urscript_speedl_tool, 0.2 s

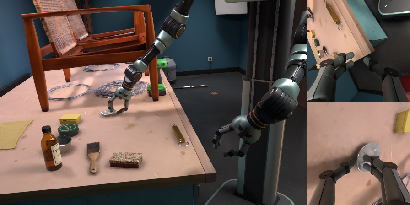R -241 513 1346, -50 86 5, -86 -50 8, 18, tips 0 -18 145, 12 18 146, -12 18 146. L 201 443 763, -52 77 38, 62 64 -45, 22, tips 0 20 146, 12 -19 147, -12 -19 147. Camera 537, -2 33 94, 100 6 0

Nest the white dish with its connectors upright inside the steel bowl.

speedl(in_tool([-0.002, -0.004, 0.008, 0.00, 0.00, 0.00]), a=5) # right
rq_move(235) # right
set_thumb([0.000, 0.025, 0.005]) # right
set_index([0.000, -0.026, -0.003]) # right
set_middle([0.000, -0.026, -0.003]) # right
speedl(in_tool([0.000, 0.000, 0.000, 0.00, 0.00, 0.00]), a=5) # left
rq_move(210) # left
set_thumb([0.000, 0.000, 0.000]) # left
set_index([0.000, 0.000, 0.000]) # left
set_middle([0.000, 0.000, 0.000]) # left
